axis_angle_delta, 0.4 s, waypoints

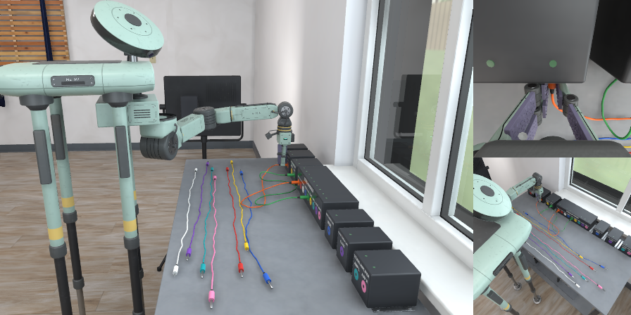R 793 213 54, -2 0 -100, -18 -98 1, 10. Base. Camera 155 -1431 597, 24 93 -29, 97 -25 0

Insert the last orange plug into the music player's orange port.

position: 0.3 -0.1 0.0; rotation: 0.02 -0.99 0.12 1.2; gripper: 0.0
